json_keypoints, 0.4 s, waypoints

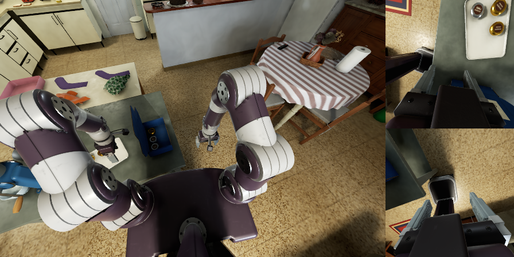R 317 -147 169, 0 0 -100, 0 -100 0, 94. L 315 344 226, -14 14 -98, 97 20 -11, 69. Base. Camera 9 -11 856, 52 -9 -85, -17 -99 0
{"right": {"points": [317.4, -147.1, 289.4, 317.3, -90.0, 169.4, 317.3, -204.0, 169.4]}, "left": {"points": [331.8, 327.1, 343.7, 358.7, 352.6, 221.2, 272.2, 334.6, 230.7]}, "base": [0.0, 0.0, 0.000]}

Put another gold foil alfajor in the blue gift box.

{"right": {"points": [317.8, -146.8, 289.3, 317.7, -89.8, 169.3, 317.7, -203.8, 169.3]}, "left": {"points": [396.4, 434.8, 265.3, 431.6, 463.2, 145.6, 344.5, 446.2, 148.9]}, "base": [0.0, 0.1, 0.000]}
